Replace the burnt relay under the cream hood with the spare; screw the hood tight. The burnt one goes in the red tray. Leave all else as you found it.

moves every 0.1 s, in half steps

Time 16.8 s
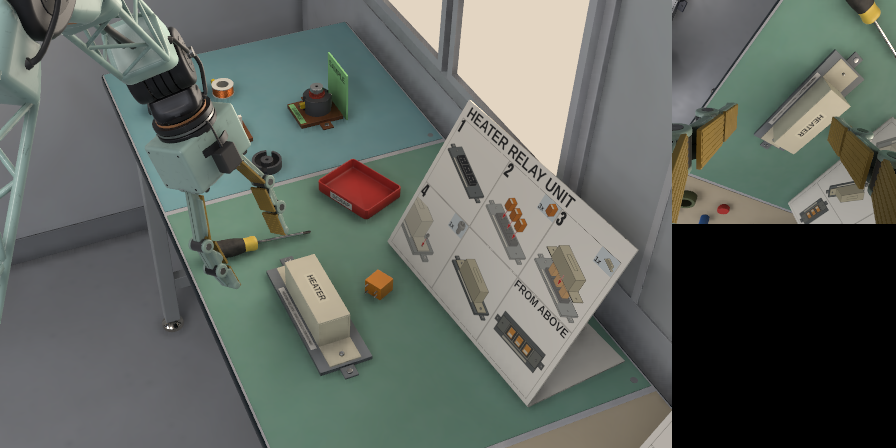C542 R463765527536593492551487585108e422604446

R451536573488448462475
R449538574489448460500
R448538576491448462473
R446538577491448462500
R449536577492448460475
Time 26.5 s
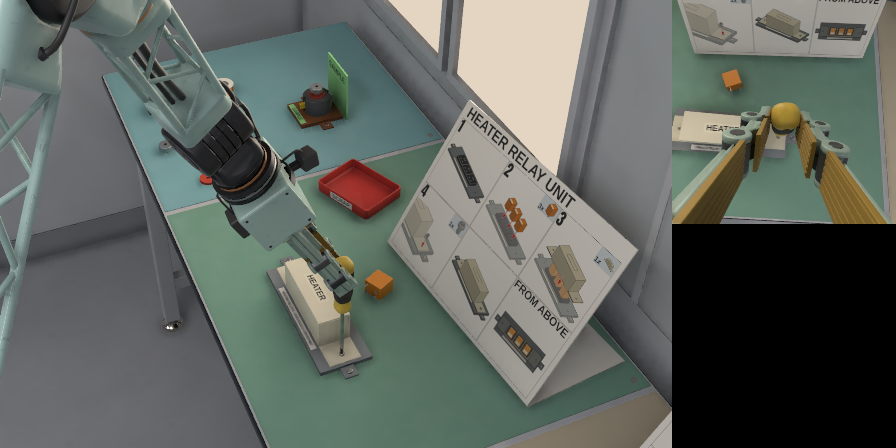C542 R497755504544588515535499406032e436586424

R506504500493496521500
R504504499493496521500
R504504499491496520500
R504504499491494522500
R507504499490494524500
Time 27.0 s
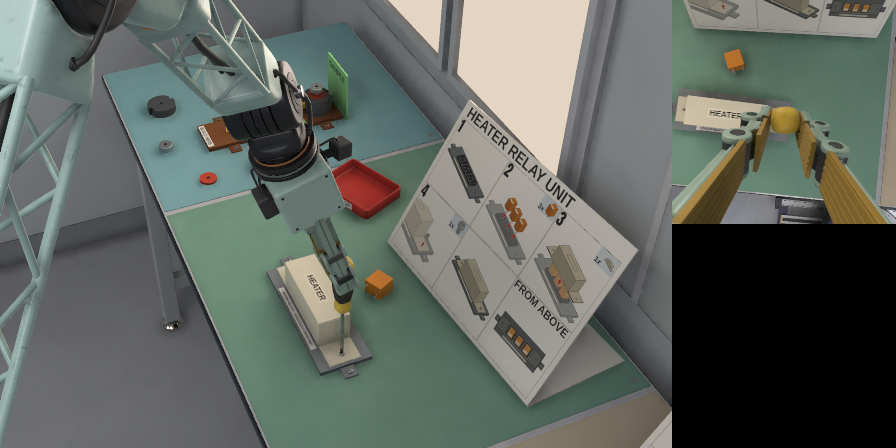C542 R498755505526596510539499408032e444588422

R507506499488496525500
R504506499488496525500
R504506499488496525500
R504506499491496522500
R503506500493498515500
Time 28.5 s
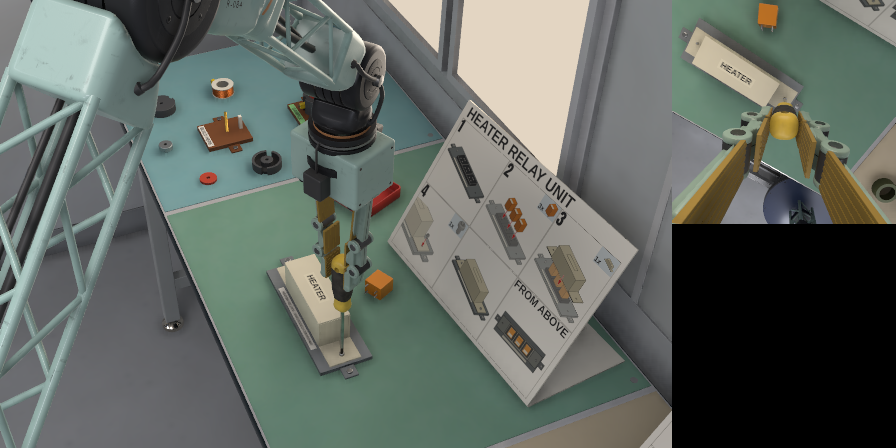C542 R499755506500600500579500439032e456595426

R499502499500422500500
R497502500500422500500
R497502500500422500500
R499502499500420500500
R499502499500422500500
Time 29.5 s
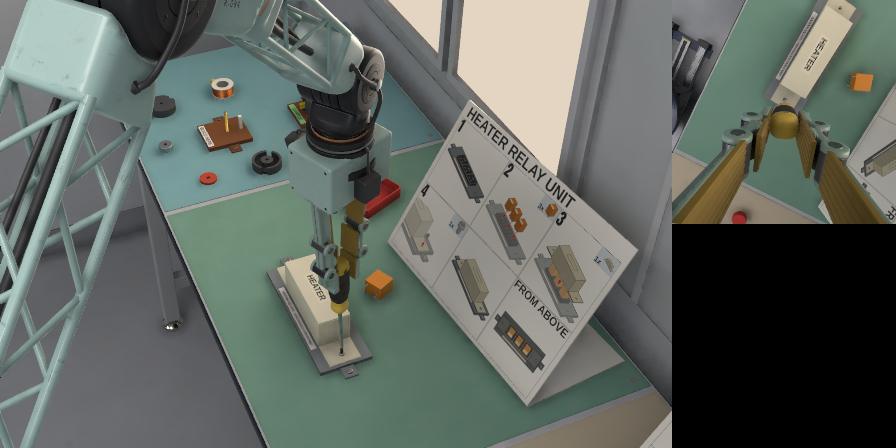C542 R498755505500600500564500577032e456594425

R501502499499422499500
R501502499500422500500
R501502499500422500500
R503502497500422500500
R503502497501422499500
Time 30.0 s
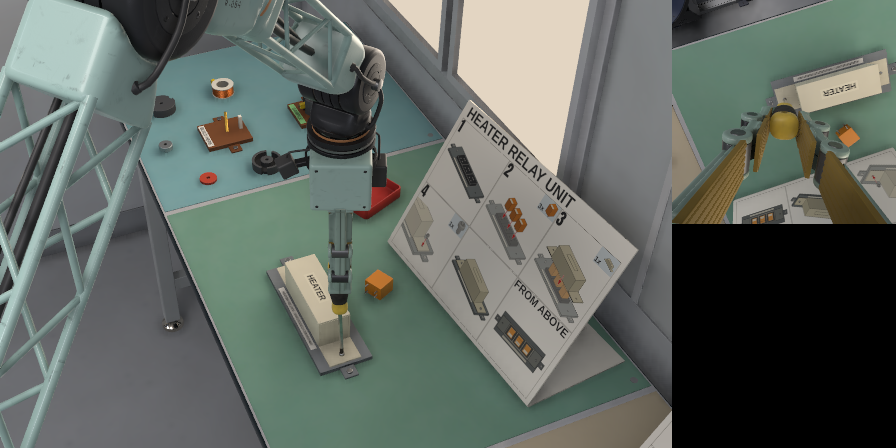C542 R499755504499600500494500600032e456594425

R503502497501420499500
R503502500499422499500
R501502501499432499500
R503502500500446500500
R501502499501468499500
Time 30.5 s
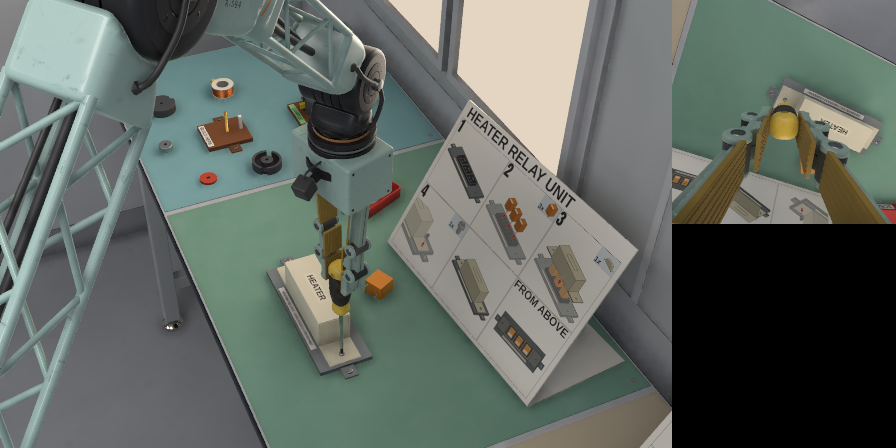C542 R499755504500600500432500574032e456594424

hold
hold
hold
R500496500
R500492500
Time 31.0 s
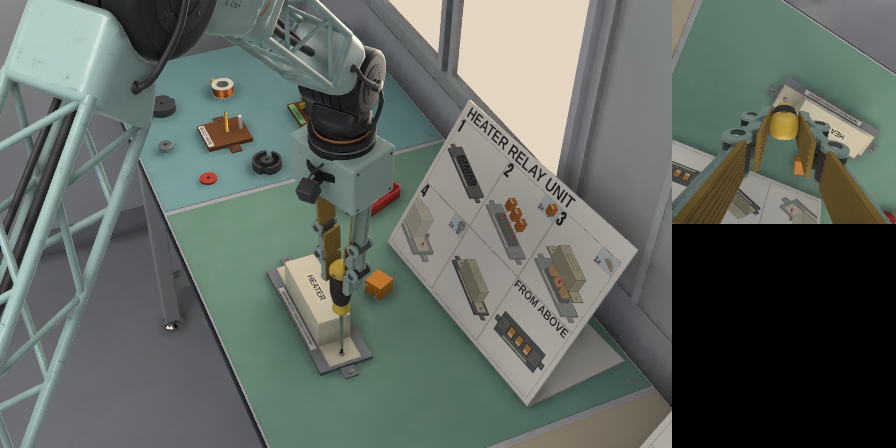C542 R499754504500600500429500570032e456594424

R500490500
R500492500500504500500
R499496501499528501500
R499498501499554501500
R499500501500570500500
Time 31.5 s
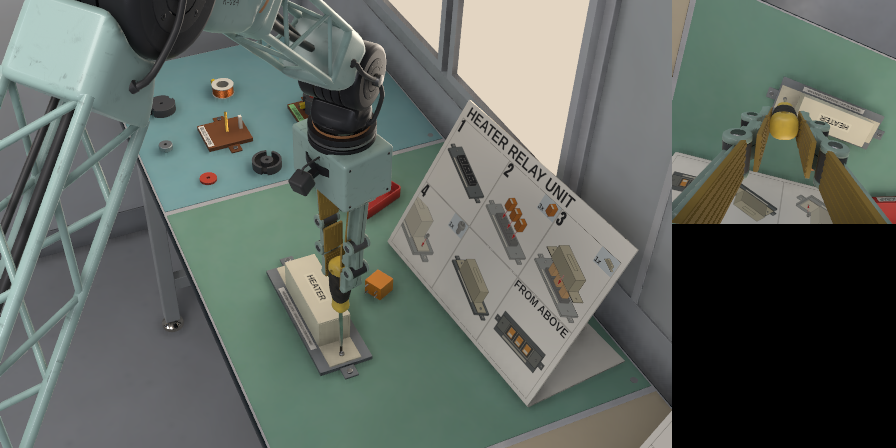C542 R499753504500600500446500584032e456594424

R499498501500576500500
R499498501501578499500
R499500501500580500500
R497500500500580500500
R499500501500580500500
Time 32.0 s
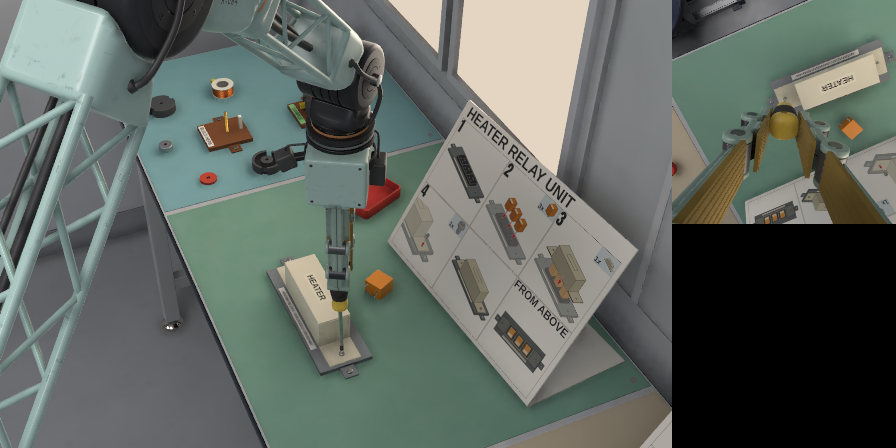C542 R499753504500600500519500598032e455593424

R499500501500578500500
R500500503500578500500
R500500503500580500500
R500498503500580500500
R500498503500578500500
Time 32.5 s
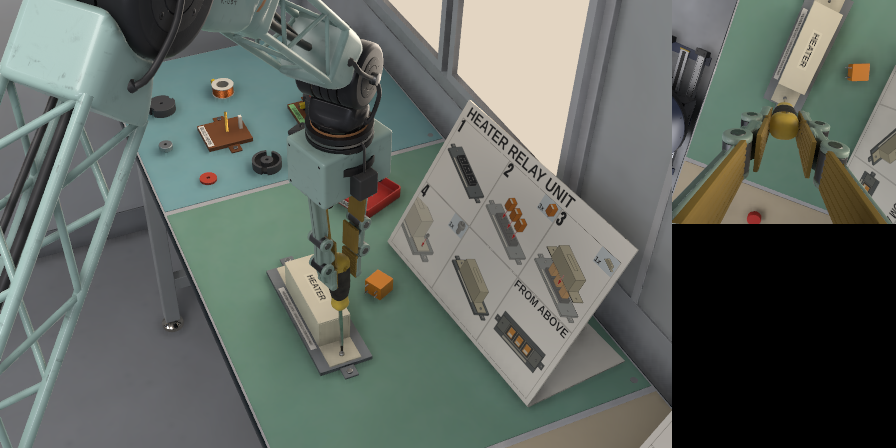C542 R499753505500600500582500557032e455594424

R500500503500580500500
R501500501500580500500
R501500501500580500500
R501500501500578500500
R501500501500580500500
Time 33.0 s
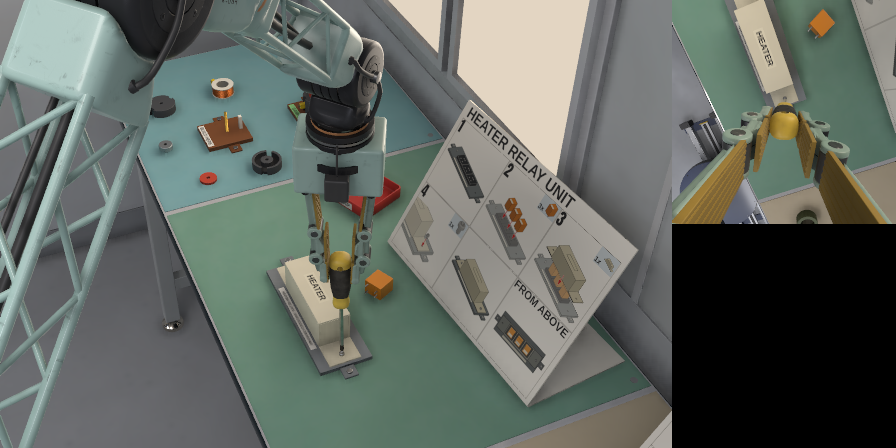C542 R499753505500600500599500484032e455594425

R503500500500580500500
R503500500500580500500
R503500500500580500500
R503500500500580500500
R501500499500578500500
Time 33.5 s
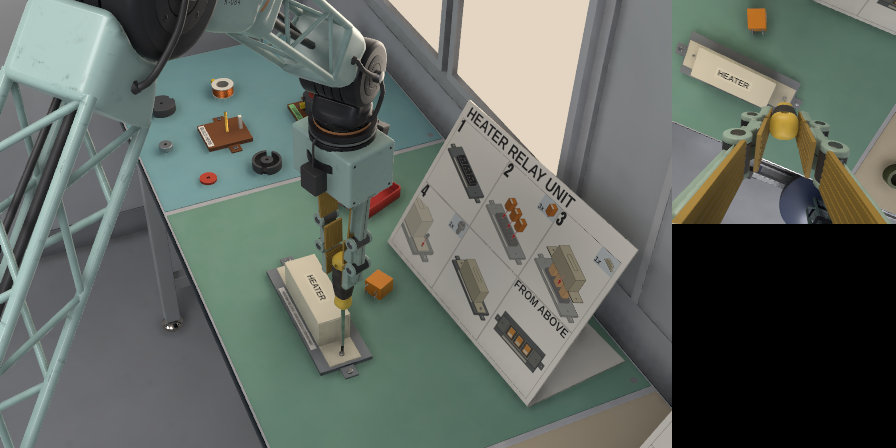C542 R500753505500600500559500419032e456594425

R501500499500578500500
R501498499501580499500
R501498499501580499500
R501500499500580500500
R501500499500580500500
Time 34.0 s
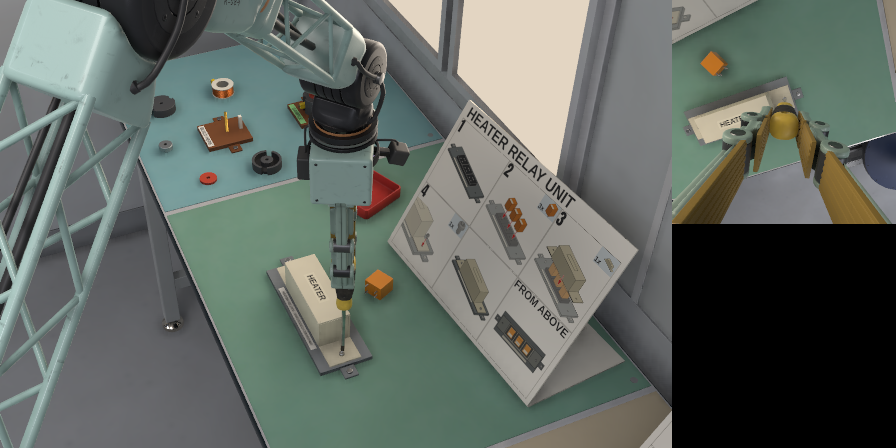C542 R500753505500600500485500401032e456594424

R501500499500580500500
R501500499500576500500
R500502500500570500500
R499502499500552500500
R499500499500524500500
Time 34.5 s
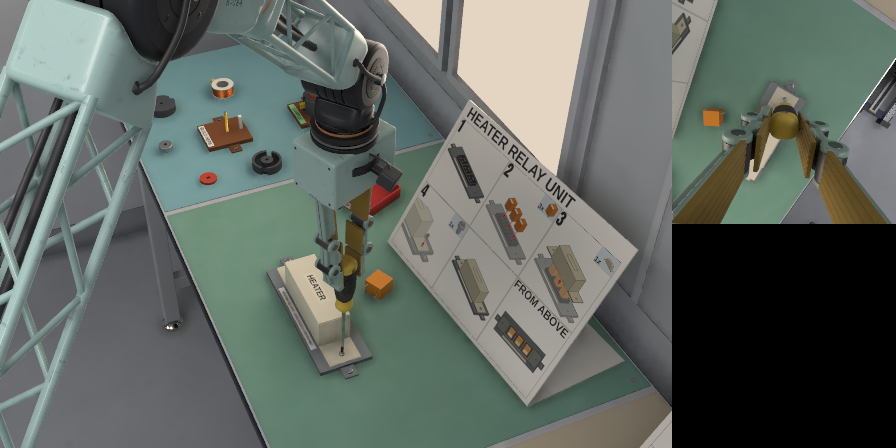C542 R500753505500600500427500432032e456594424

hold
R500498500500502500500
hold
R500500500
hold
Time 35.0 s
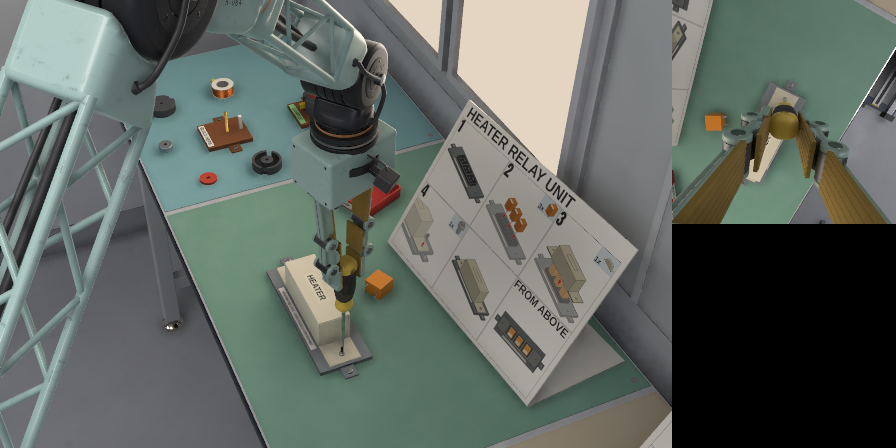C542 R500753505500600500425500434032e456594424

R501502501
R500504503
R500508503
R500508500500490500500
R500504500500466500500
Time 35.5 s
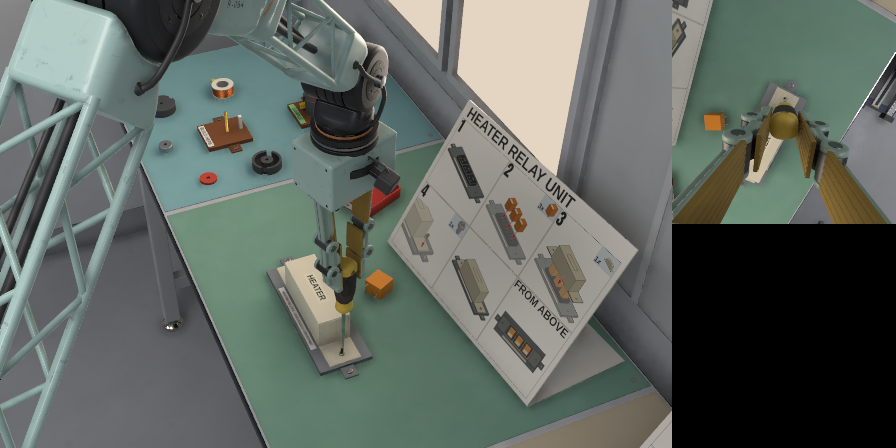C542 R500755505500600500427500432032e457595425

R500502500500444500500
R499502501500430500500
R499502501500424500500
R499502501500420500500
R499502501500420500500
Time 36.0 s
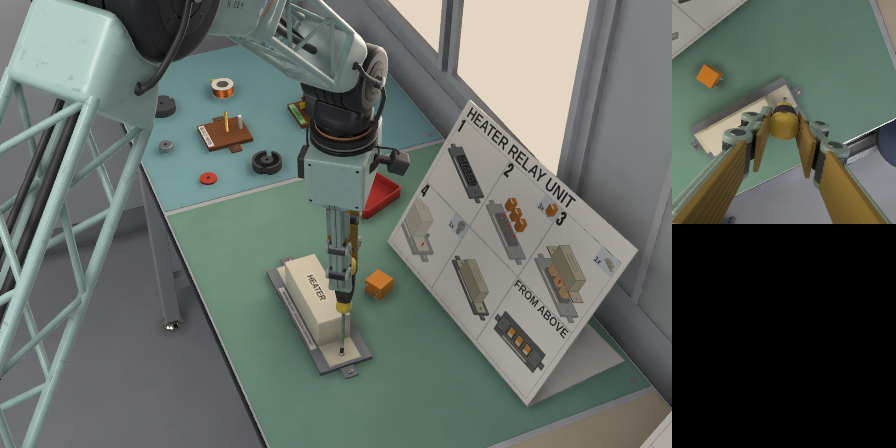C542 R500754505500600500485500401032e457595425

R499502501500420500500
R497502500500420500500
R497502500500422500500
R497502500500420500500
R497502500500420500500
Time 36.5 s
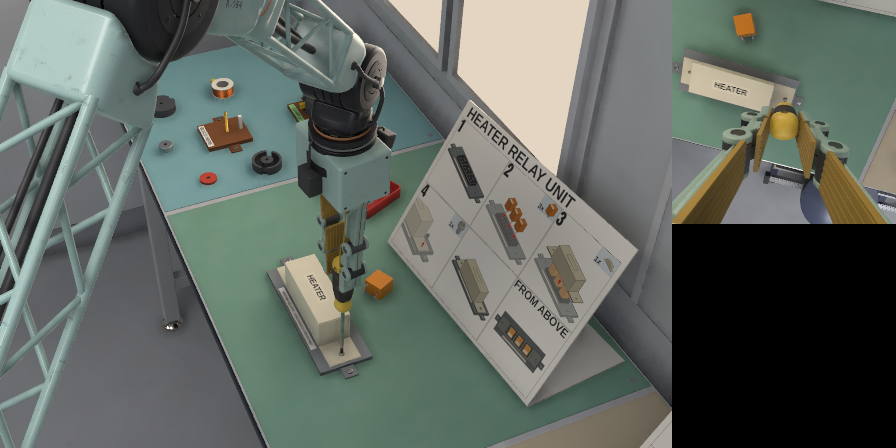C542 R499754506500600500558500419032e456595425

R497502500500420500500
R499502499500420500500
R500502500500420500500
R499502499500420500500
R499502499500420500500
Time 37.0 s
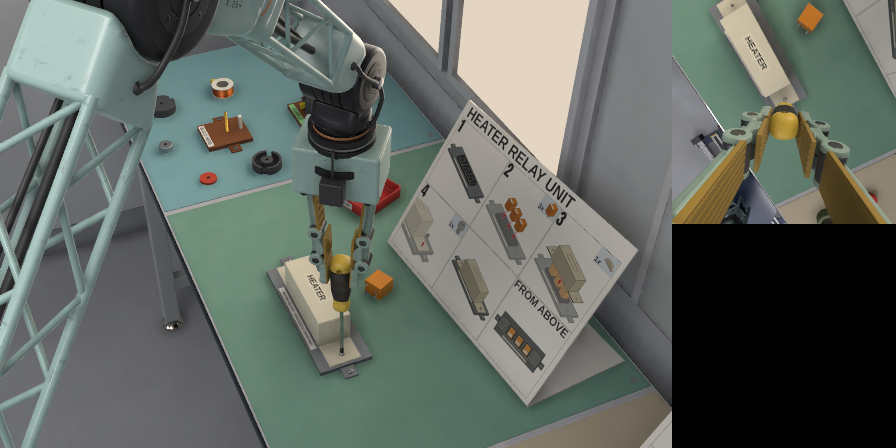C542 R499754505500600500599501483032e456595425

R499502499499422499500
R499502499499420499500
R499502499500420500500
R500502497500420500500
R501502499500422500500
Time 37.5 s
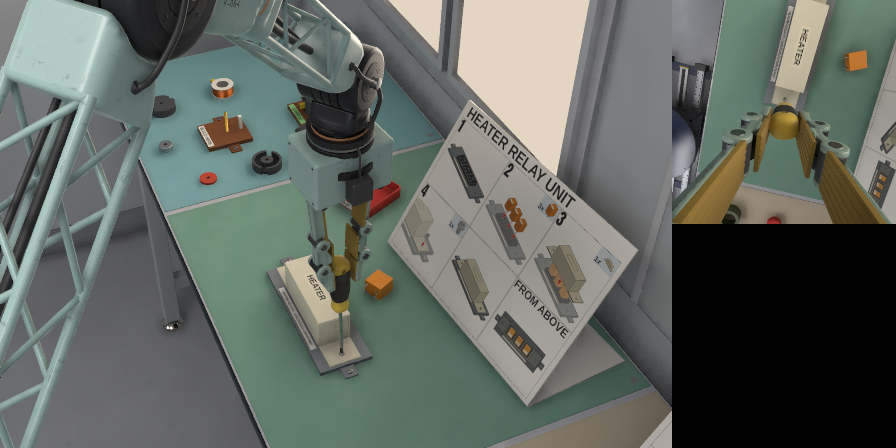C542 R499754505500600500582500557032e456594425

R501502499500420500500
R501502499500420500500
R500502497501420499500
R500502497501420499500
R501502499501422499500
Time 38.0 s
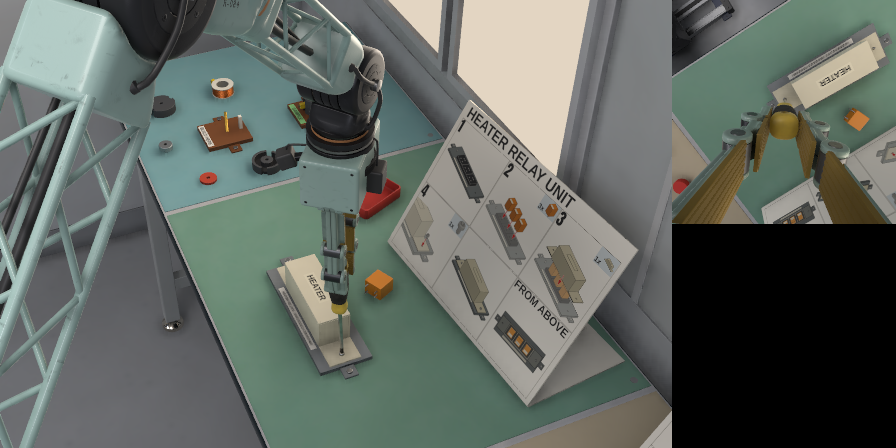C542 R499754504500600500519500598032e456594424

R503502500500422500500
R503502500501420499500
R503502500501420499500
R503502500501424499500
R504502501501434499500
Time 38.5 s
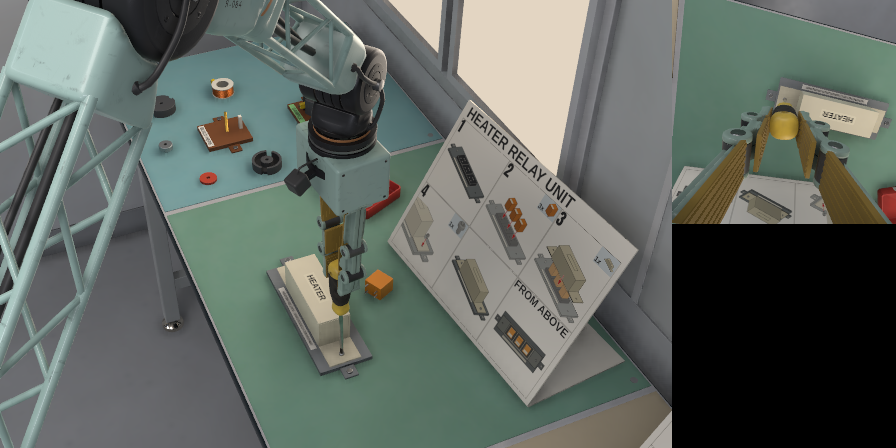C542 R499754504500600500446500584032e456594424

R501502501501454499500
R501502501501478499500
hold
hold
R500498500
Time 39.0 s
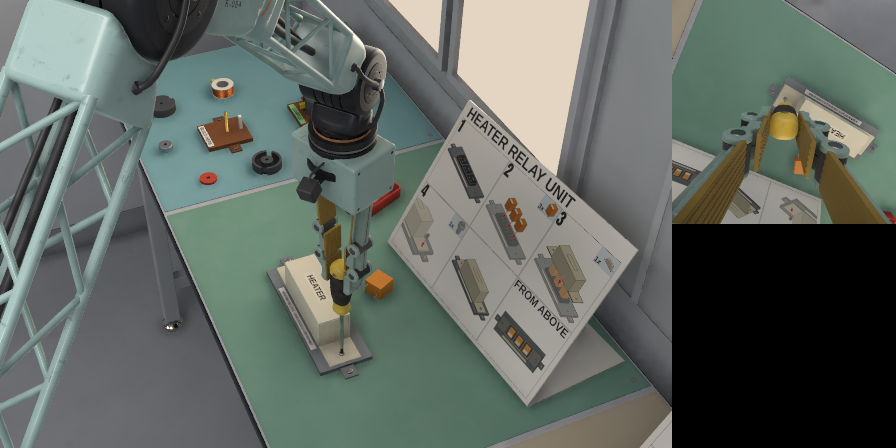C542 R500754504500600500429500570032e456594424

R500492500
R500488500
R500490500500506500500
R500496500499528501500
R497500500499554501500
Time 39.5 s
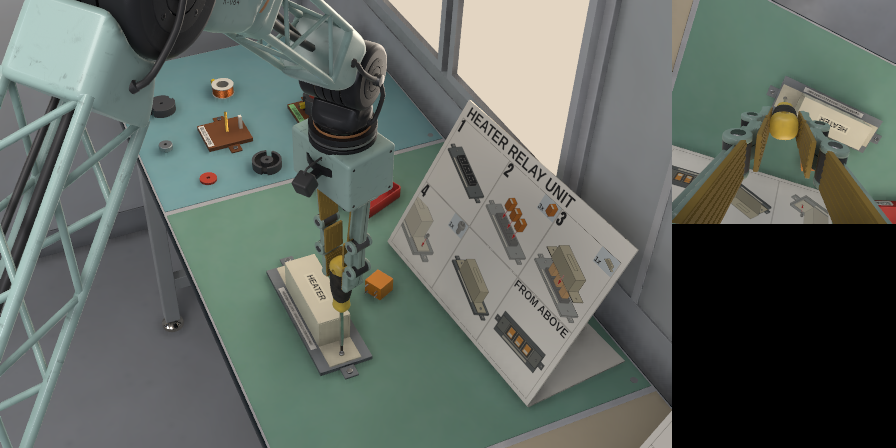C542 R500753504500600500441500581032e456593424

R497500500500570500500
R499498501500576500500
R499498501500578500500
R499500501500578500500
R499500501500578500500
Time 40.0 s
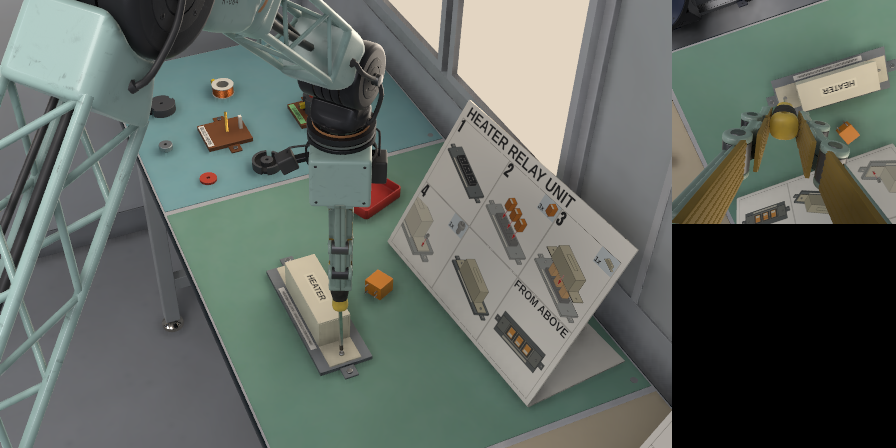C542 R499753504500600500511500599032e456593424

R499500501500578500500
R499500501500578500500
R499500501500580500500
R499500501500580500500
R499498501500580500500
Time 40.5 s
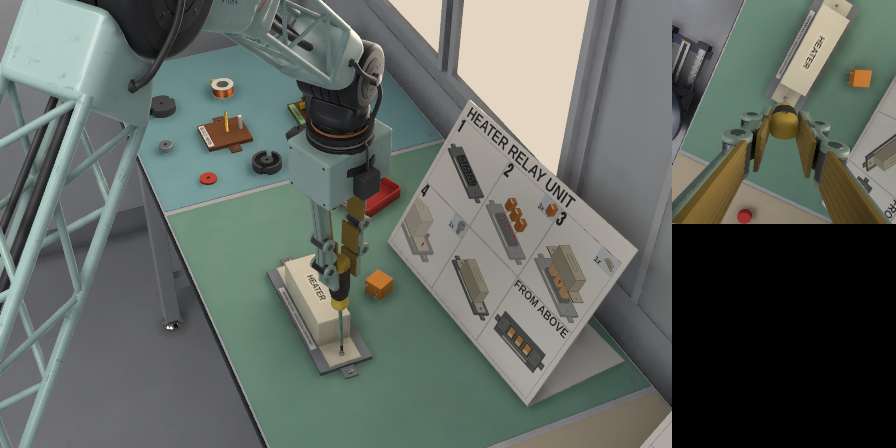C542 R499753504500600500577500564032e455593424

R500498503500580500500
R500500503500580500500
R500500503500580500500
R501500501500578500500
R501500501500580500500
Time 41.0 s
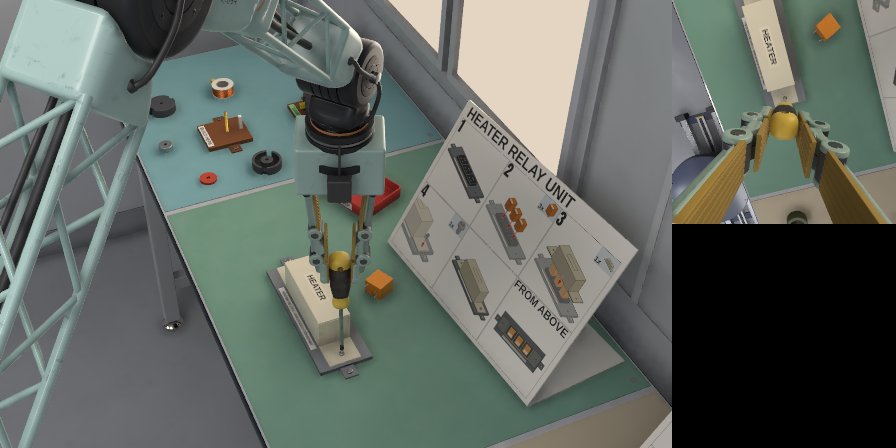C542 R499753505500600500600500491031e455594424

R501500501500580500500
R501498501500580500500
R501500501500578500500
R501500501500578500500
R503500500500580500500
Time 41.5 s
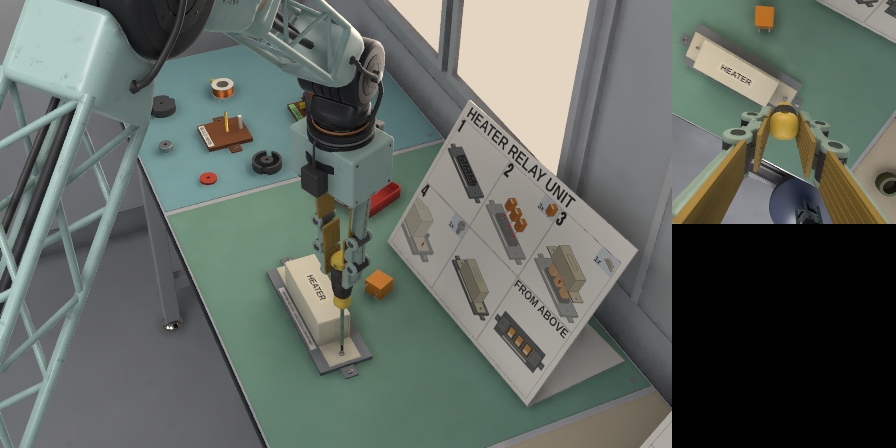C542 R499753506500600500565500424031e456594425

R503500500500580500500
R503500500500580500500
R501500499500580500500
R501500499500578500500
R501500499500580500500
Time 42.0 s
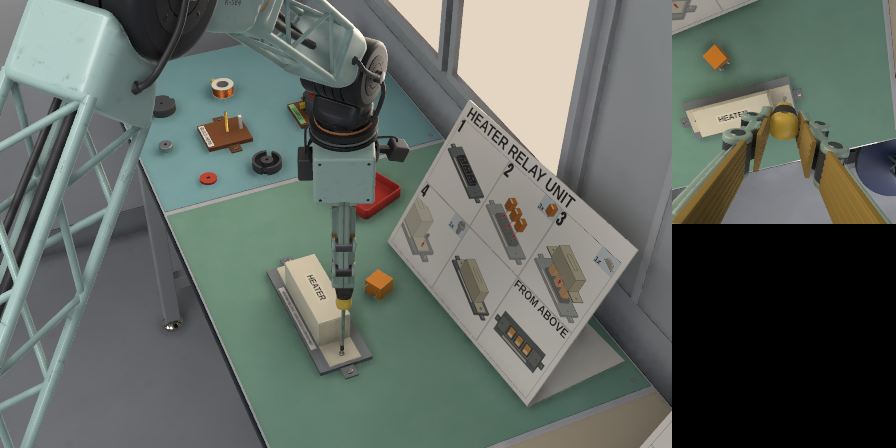C542 R500753505500600500493500400031e456594425

R501500499500580500500
R501500499500578500500
R501500499500576500500
R500500497500570500500
R500500497501552499500
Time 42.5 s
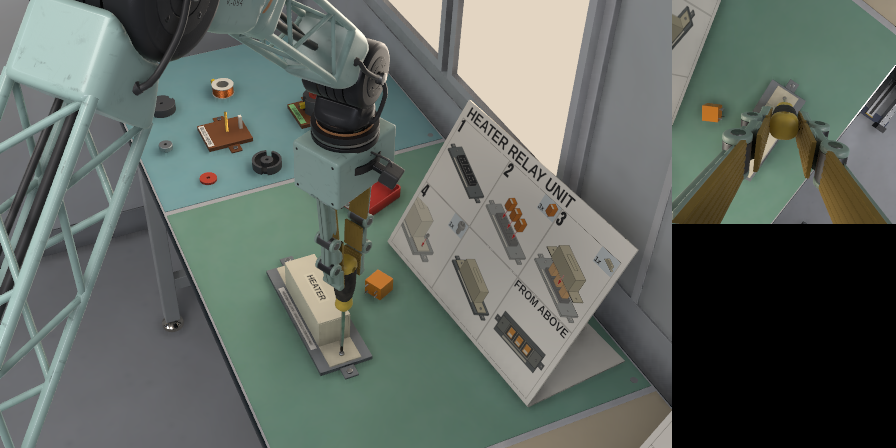C542 R500753505500600500430500429032e456594424

R500500500501526499500
hold
hold
R500500500499500501500
hold
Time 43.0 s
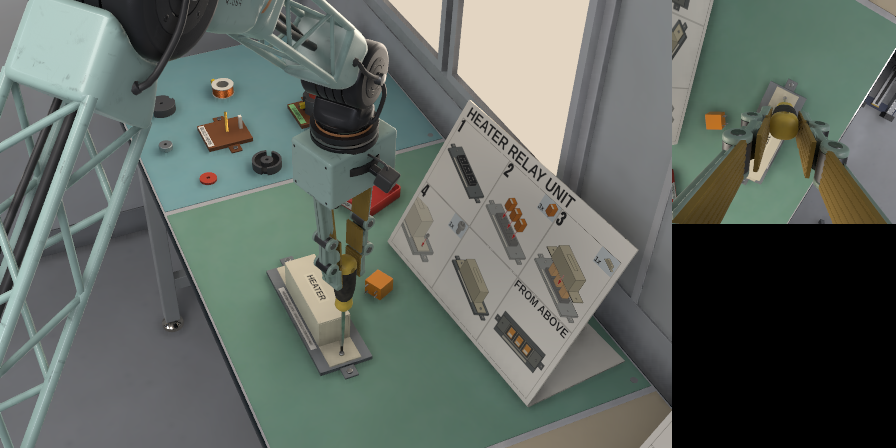C542 R500753505500600500425500434032e456594424

hold
R500502500
R500504500
R500506500
R500508500501498499500
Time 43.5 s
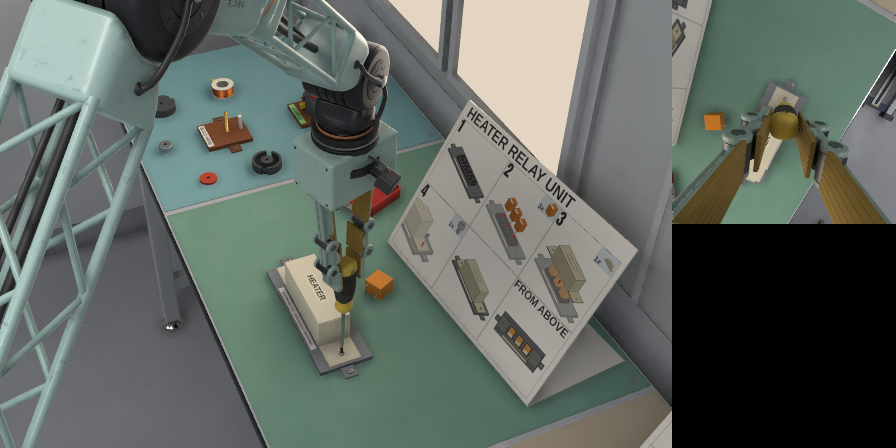C542 R500754505500600500425500434032e457595425

R500506500501478499500
R499502501500452500500
R500502503500434500500
R499502501500424500500
R499502501500420500500
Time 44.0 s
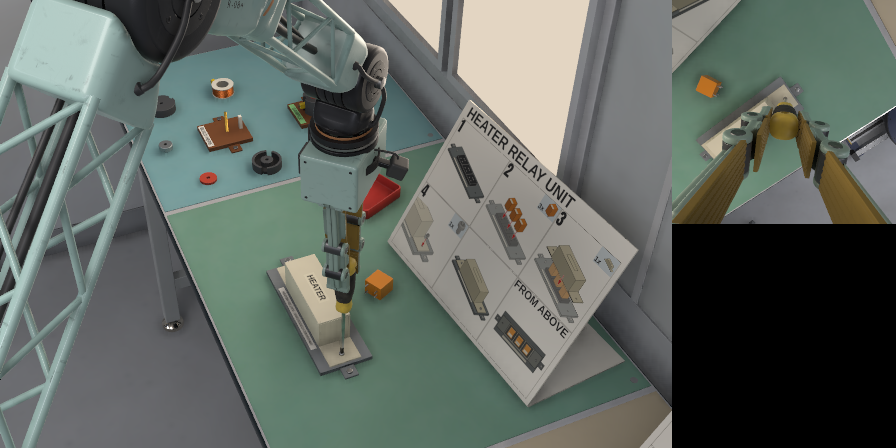C542 R500754505500600500471500404031e457595425

R499502501500420500500
R499502501500420500500
R497502500500422500500
R497502500500422500500
R497502500500420500500
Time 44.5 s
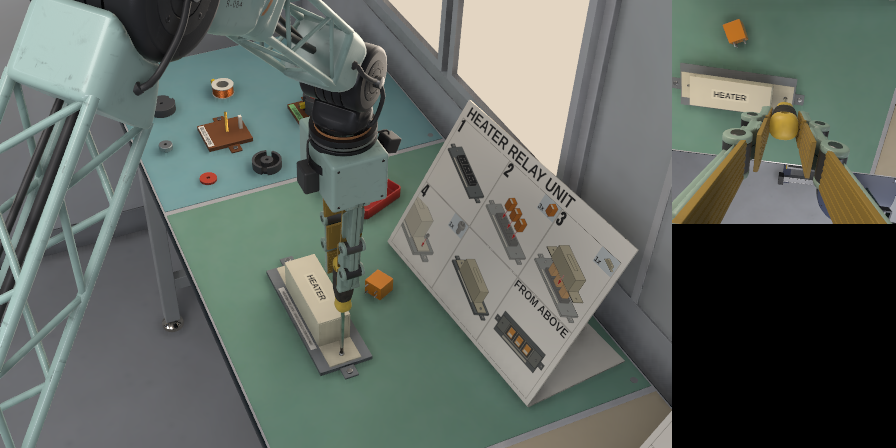C542 R499754506500600500546500411031e456595425

R497502500500420500500
R497502500500420500500
R499502499500420500500
R499502499500420500500
R499502499500422500500
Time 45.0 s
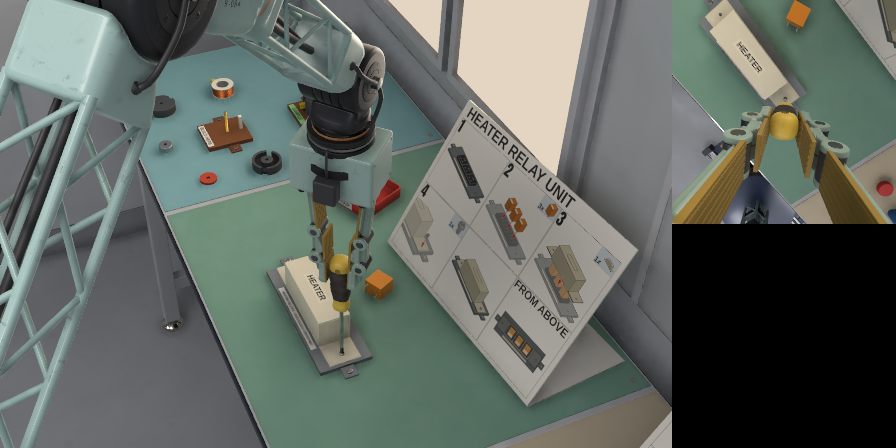C542 R499754505500600500595500469031e456595425

R499502499499420499500
R499502499500420500500
R500502497500422500500
R501502499500420500500
R500502497499420499500
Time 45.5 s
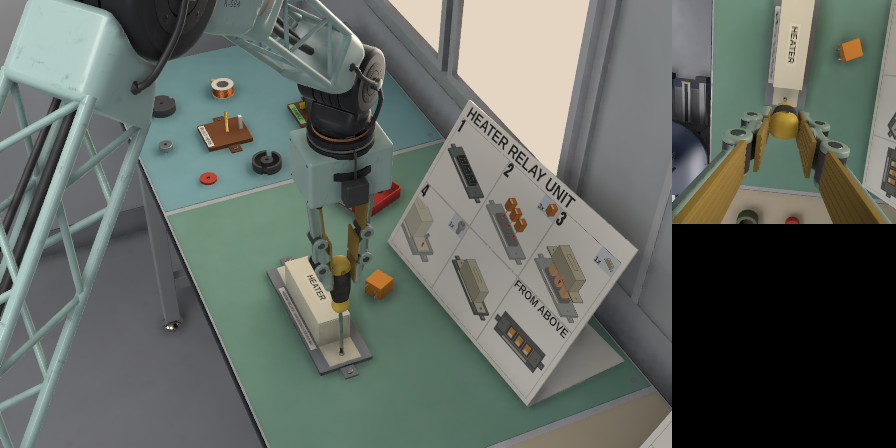C542 R499754505500600500590500544031e456594425

R501502499499420499500
R501502499500420500500
R501502499500420500500
R501502499501420499500
R501502499500420497500
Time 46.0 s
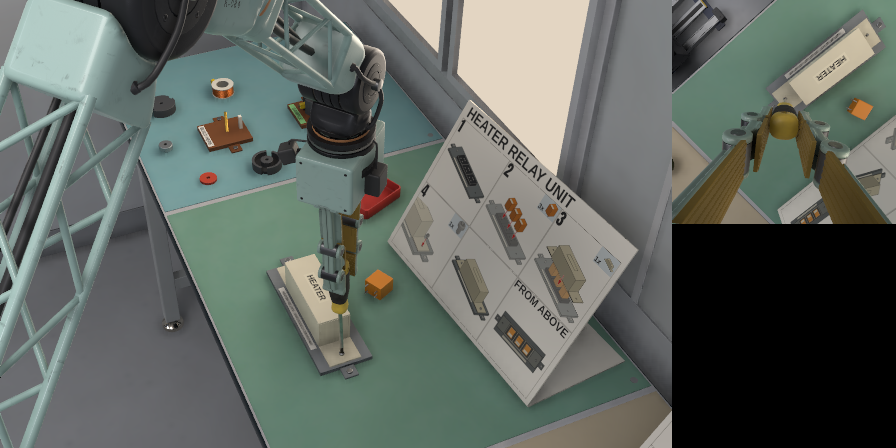C542 R499754504500600500532500595031e456594424

R501502499499420499500
R503502500500422500500
R501502499501420499500
R503502500501420499500
R503502500500422500500
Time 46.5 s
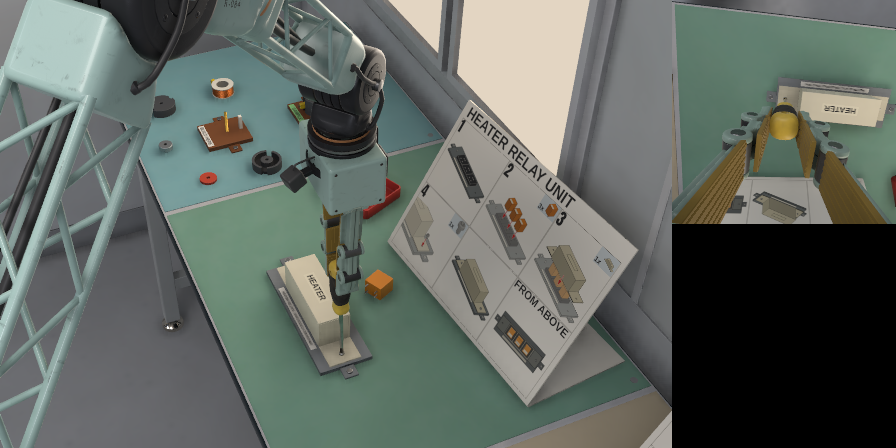C542 R499754504500600500457500590031e456594424

R503502500500432500500
R501502501501444499500
R500502500501468499500
R501502501500490500500
hold
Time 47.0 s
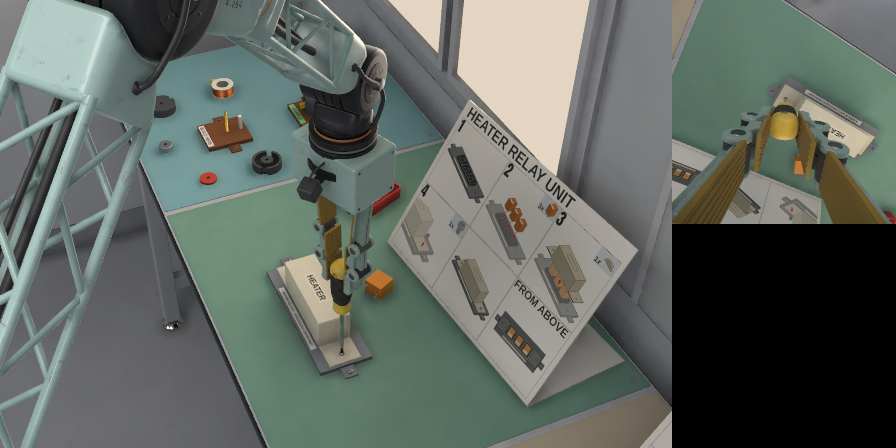C542 R500754504500600500429500570031e456594424

hold
R500498500
R500492500
R500488500
R500490500500506500500
R499496501500528500500
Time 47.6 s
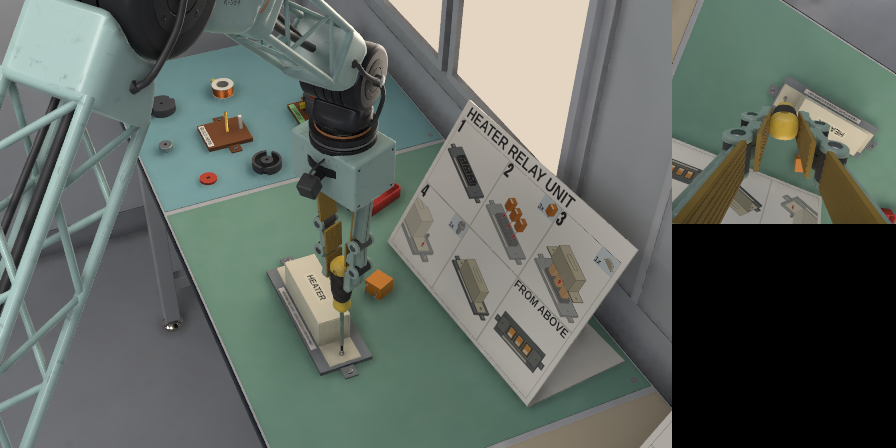C542 R500753504500600500430500572031e456593423

R497498500500554500500
R497498500500570500500
R497500500500576500500
R497500500500578500500
R497500500500578500500
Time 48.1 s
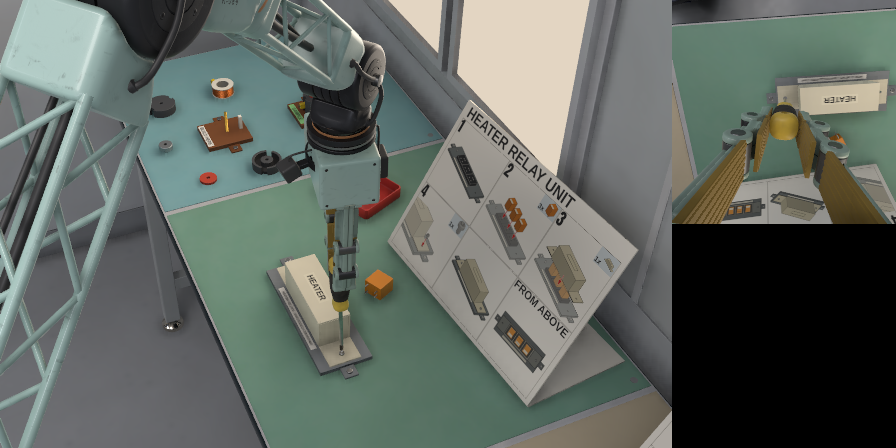C542 R499753504500600500488500599031e456593423

R499498501500578500500
R499500501500580500500
R499500501499580501500
R499500501500580500500
R500500503500580500500
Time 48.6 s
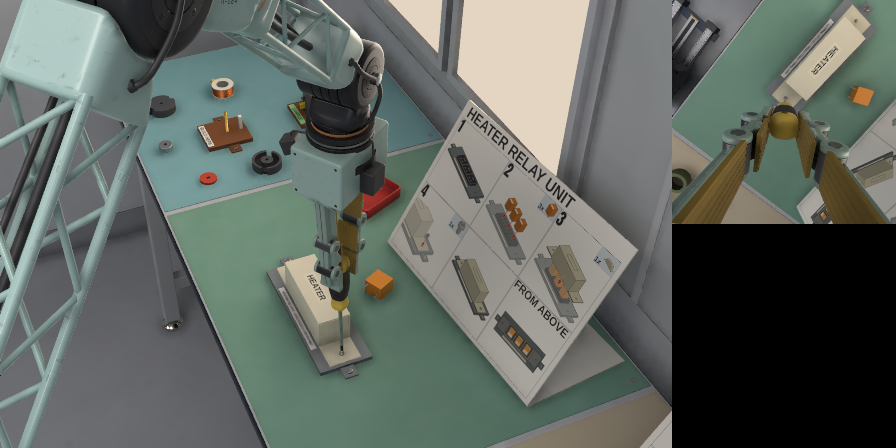C542 R499753504500600500561500579031e455593424

R499498501500578500500
R500500503500578500500
R500500503500580500500
R500500503500580500500
R500500503500580500500
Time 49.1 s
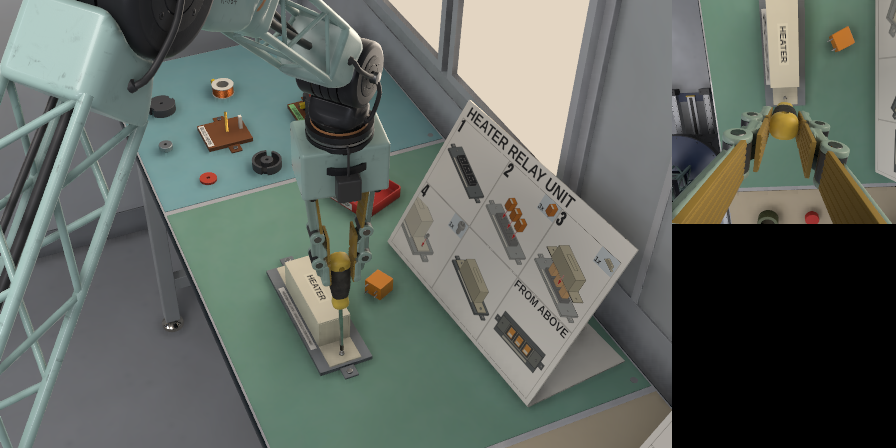C542 R499753505500600500599500514031e455594424

R501498501500580500500
R501500501500578500500
R501500501500580500500
R501500501500580500500
R501500501500580500500
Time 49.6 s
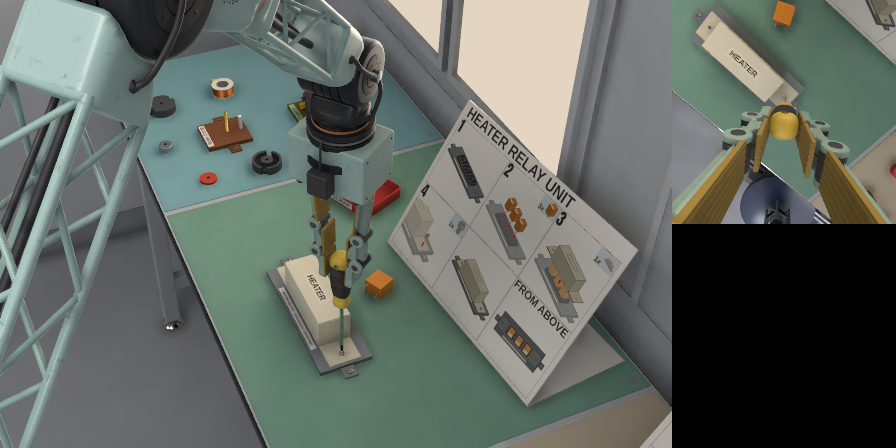C542 R499753505500600500581500441031e456594425

R503500500500578500500
R503500500500578500500
R503500500500580500500
R501500499500580500500
R501500499500580500500
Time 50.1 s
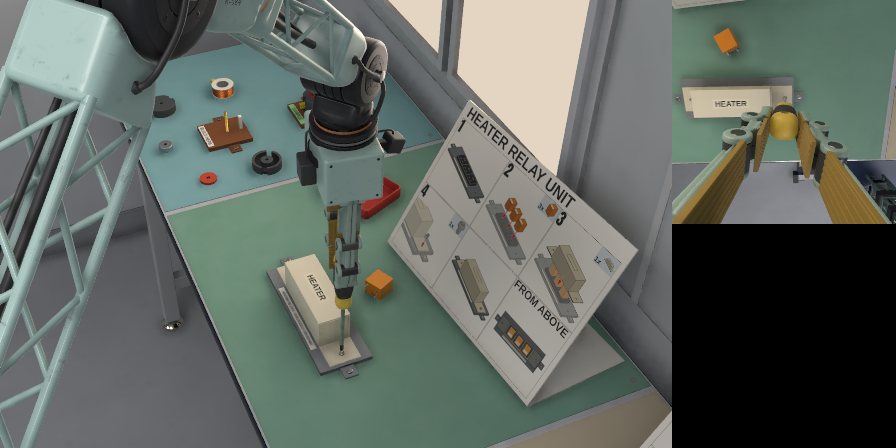C542 R500753505500600500517500401031e456594425

R501498499501580499500
R503500500500580500500
R501500499500580500500
R501502499500576500500
R500500497500570500500
